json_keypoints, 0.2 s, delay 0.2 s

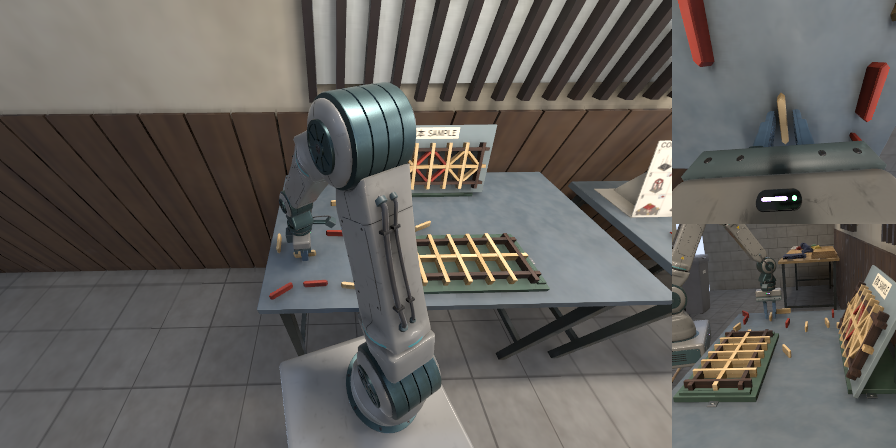R 452 98 16, 0 0 -100, -99 16 0, 24. Base. Camera 0 127 622, 66 -19 -73, -28 -96 0
{"arm": {"points": [451.8, 98.2, 136.4, 473.6, 94.6, 16.4, 430.0, 101.8, 16.4]}, "base": [0.0, 0.0, 0.000]}

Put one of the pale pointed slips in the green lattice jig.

{"arm": {"points": [451.8, 98.3, 136.3, 461.8, 96.6, 16.3, 441.9, 99.9, 16.3]}}
